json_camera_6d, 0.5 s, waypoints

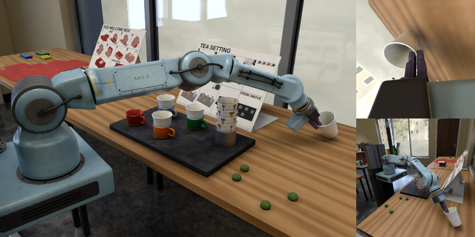R 477 19 1063, 67 59 46, -70 71 11, 3. Base. Camera 505, -1 -91 -41
{"arm": {"position": [0.477, 0.019, 1.063], "rotation": [0.255, 0.393, -0.883, -0.700, 0.705, 0.112], "gripper": 0.003}, "base": [0.000, 0.000, 0.000]}

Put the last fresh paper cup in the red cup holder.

{"arm": {"position": [0.328, -0.082, 1.043], "rotation": [0.305, 0.388, -0.870, -0.775, 0.632, 0.010], "gripper": 0.000}, "base": [0.000, 0.000, 0.000]}
